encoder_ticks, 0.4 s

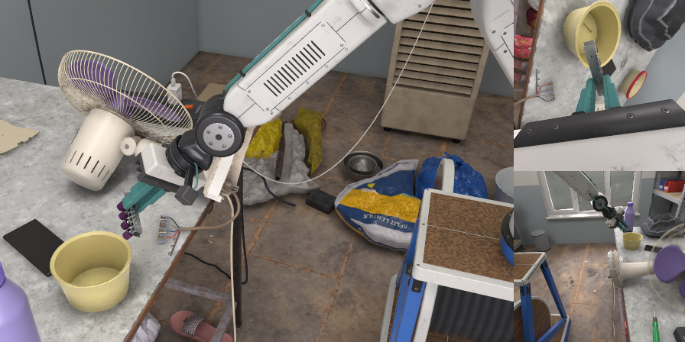R joints 74 31 105 5 0 59, 441 -741 165, 19 -67 -72, 60 -50 62, 15. Camera 1126 -313 796, -78 -24 -58, -30 95 1
2888,2402,3242,2109,2048,2720,15

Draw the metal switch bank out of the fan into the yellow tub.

2862,2484,3105,2129,2125,2637,0
